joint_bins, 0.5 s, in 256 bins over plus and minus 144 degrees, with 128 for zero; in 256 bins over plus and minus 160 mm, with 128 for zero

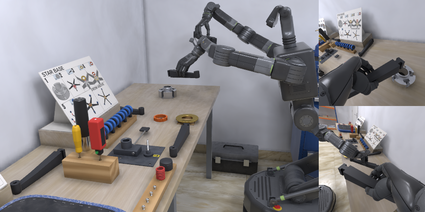R joints 125 45 -73 50 120 -103 -14, 555 -303 371, -26 28 -92, 71 70 1, 27, tips 17 27 124, 21 70 125, 4 68 125, -12 66 121, -28 65 109. L joints 114 -4 -91 63 60 -91 120, 661 -76 183, 28 -26 -92, -69 -73 0, 27, tips 17 -27 124, 20 -70 126, 4 -68 125, -12 -65 122, -28 -64 109. Torso joints 157. Base. Camera 259 1706 591, 28 -90 -32, -96 -28 -4

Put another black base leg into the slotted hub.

128 128 128 128 128 128 128 32 128 128 128 128 128 128 128 128 128 128 128 128 128 128 128 122 130 125 132 124 131 133 31 128 128 128 128 128 128 128 128 128 128 128 128 128 128 128 128 128 128 128
